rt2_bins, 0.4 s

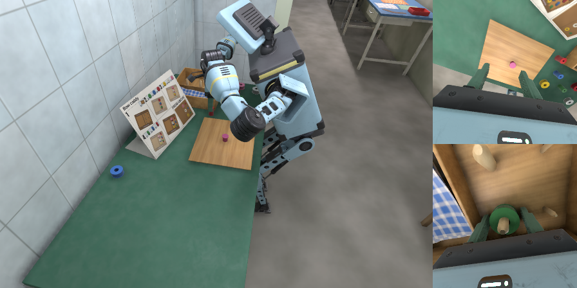R 394 -296 24, 13 -1 -99, -18 -98 -2, 65. L 382 286 283, 0 1 -100, 1 -100 -1, 65. Base. Camera 335 1215 912, 1 -73 -68, -100 -4 3

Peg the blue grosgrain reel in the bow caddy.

0 128 128 153 128 128 128 104 128 128 128 128 128 128 105 128 128 128
